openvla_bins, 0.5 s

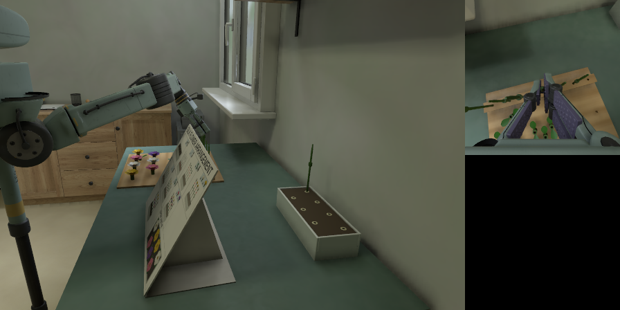R -123 -108 1303, 56 80 22, -6 30 -95, 4. Base. Camera 465, 2 -95 -31

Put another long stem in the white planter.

132 93 113 128 127 130 0 128 128 128
